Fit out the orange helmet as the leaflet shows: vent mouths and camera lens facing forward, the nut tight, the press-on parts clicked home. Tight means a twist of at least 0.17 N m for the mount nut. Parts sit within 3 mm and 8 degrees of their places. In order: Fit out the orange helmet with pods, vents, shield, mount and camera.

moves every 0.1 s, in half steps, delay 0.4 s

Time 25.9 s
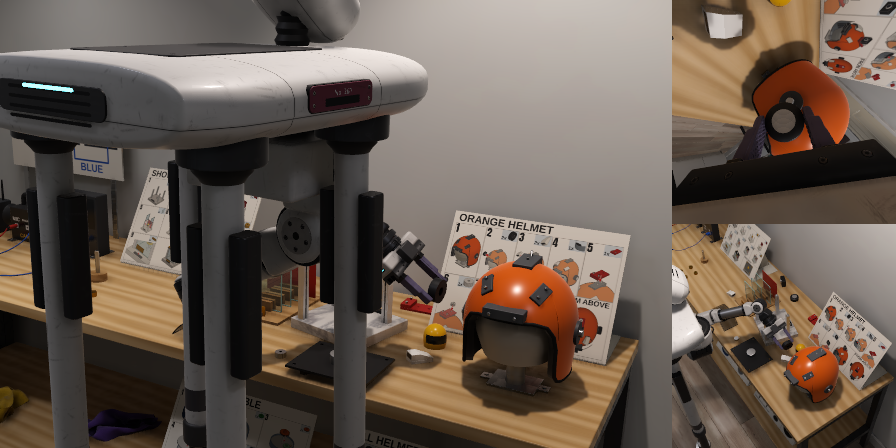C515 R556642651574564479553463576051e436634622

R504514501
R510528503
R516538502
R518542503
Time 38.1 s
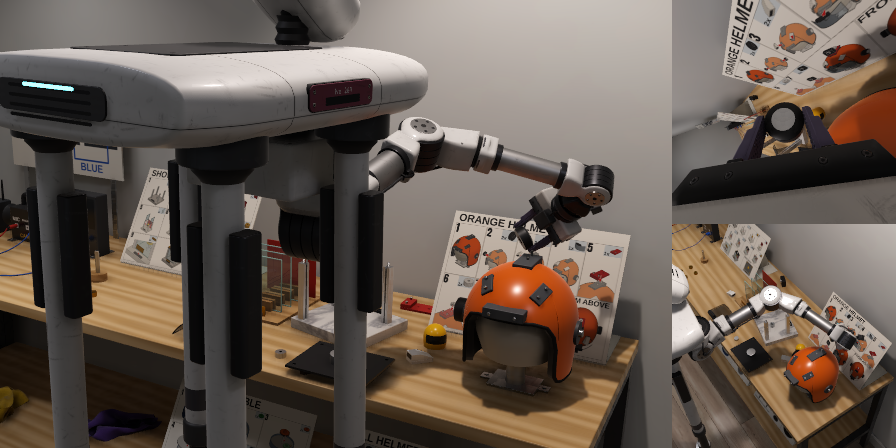C515 R607619672459565564544575451050e542563641

R550528392483530525500e556518437
R540536392482532527500e550512435
R530540392480534530500e544516440
R521542395480532530500
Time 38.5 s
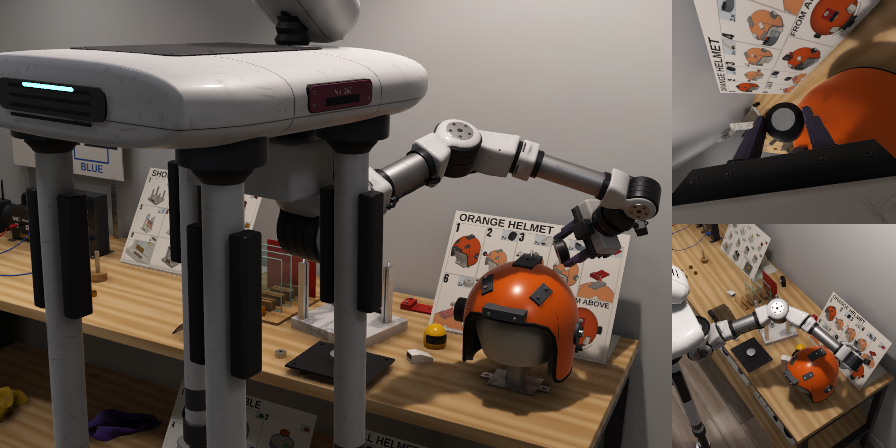C515 R622620650460565564523575438050e558563627

R509544406482530529500
R501542420485528526500e524510456
R497536435487522520500e516500462
R498524450489516514500e511504476
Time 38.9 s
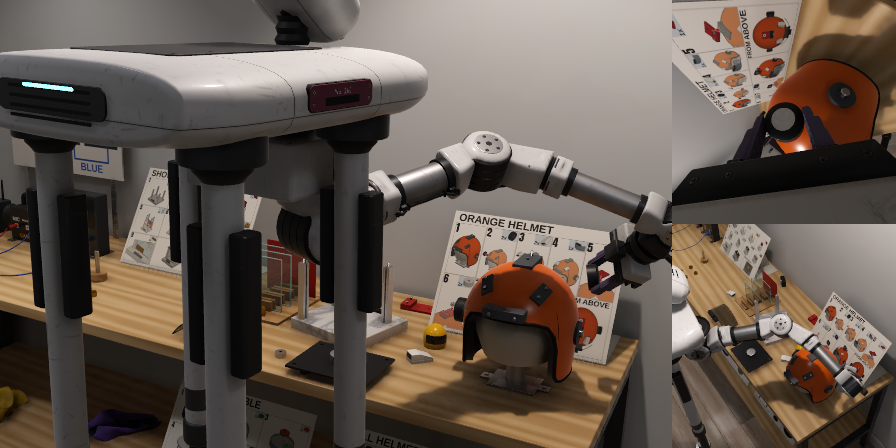C515 R631627627462566565491567426050e569567613

R498514473493510510500
R499506492
hold
hold
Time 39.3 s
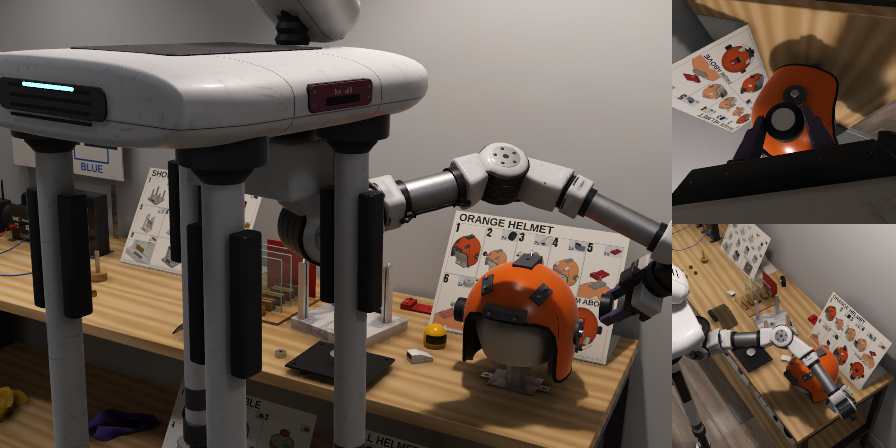C515 R632636609462566565464554424050e574570604

hold
hold
hold
hold
hold
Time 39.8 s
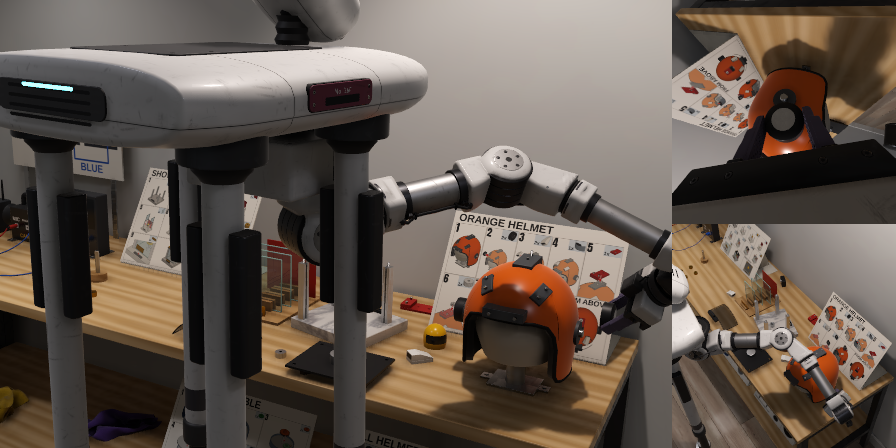C515 R631638606462566565459550424050e575571603

R501514511
R503528520
R500538526
R499542527
R495542529
R494538528
R490532525
